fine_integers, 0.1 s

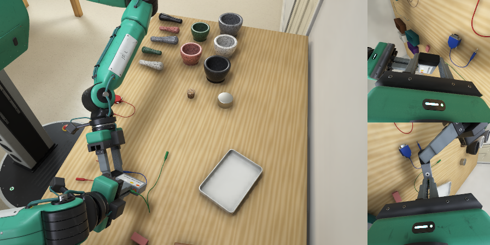R 688 -174 928, 1 69 -72, 1 72 69, 5. L 627 -143 904, 50 -62 -60, -2 69 -73, 50. Camera 943 -374 1579, -26 55 -79, 91 42 0
68807,-17442,92762,155,29106,11652,492,62698,-14322,90376,-3024,24367,-10424,5009

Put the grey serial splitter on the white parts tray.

68699,-17532,92940,143,29123,11664,0,62637,-14698,90856,-2666,24194,-10640,4008
